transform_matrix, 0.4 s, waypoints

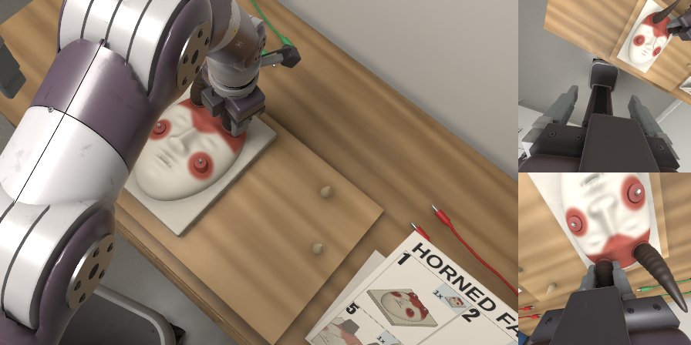R 532 -187 101, 0 0 -100, 49 87 0, 30. L 348 39 364, 0 0 -100, 0 -100 0, 94. Base. Camera 194 -343 857, 34 10 -94, 42 -91 6
right matrix: -0.871 0.491 0.005 0.532 0.491 0.871 0.001 -0.187 -0.003 0.004 -1.000 0.101; gripper: 0.030
left matrix: 1.000 0.000 -0.001 0.348 0.000 -1.000 0.001 0.039 -0.001 -0.001 -1.000 0.364; gripper: 0.094
base: 0.000 0.000 0.000

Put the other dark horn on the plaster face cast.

right matrix: -0.284 0.959 0.000 0.532 0.959 0.284 0.001 -0.187 0.001 0.001 -1.000 0.098; gripper: 0.000
left matrix: 1.000 0.000 -0.001 0.349 0.000 -1.000 0.001 0.039 -0.001 -0.001 -1.000 0.364
